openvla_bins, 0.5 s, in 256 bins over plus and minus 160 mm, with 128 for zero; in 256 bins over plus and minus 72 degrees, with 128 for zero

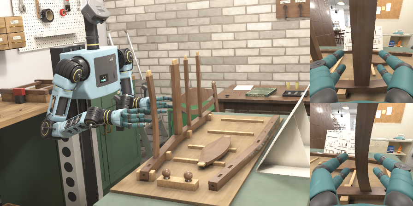R -39 59 1570, 95 1 -32, -32 20 -93, 53, tips 19 -35 130, 19 34 131, -19 35 131, -19 -35 130. L 59 10 1840, 90 4 -43, -43 23 -87, 72, tips 19 44 131, 19 -44 131, -19 -44 131, -19 44 131. Base. Camera 599, -7 -97 -22

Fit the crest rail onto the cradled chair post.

122 78 139 92 111 125 122 128 128 128 128 128 128 128 128 128 128 129 129 134 120 191 129 102 130 163 128 128 128 128 128 128 128 128 128 128 128 128 128 128 128
